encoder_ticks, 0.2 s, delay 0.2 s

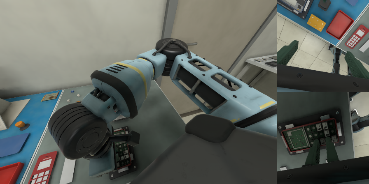R joints 132 14 -94 124 100 -89 -142, 327 -30 40, -4 -12 -99, -95 32 0, 15. L joints 145 70 -80 114 -70 114 -131, 417 365 213, 0 0 -100, 0 -100 0, 110. Torso joints 300. Base. Head -35 43. Camera 214 -47 404, 60 -42 -68, -57 -82 0
3549,2210,977,3459,3184,1031,431,15,3699,2842,1135,3341,1250,3341,554,110,300,0,0,2048,1651,2538

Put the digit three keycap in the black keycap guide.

3556,2218,987,3459,3197,1024,434,15,3699,2842,1135,3341,1250,3341,554,110,300,0,0,2048,1651,2538
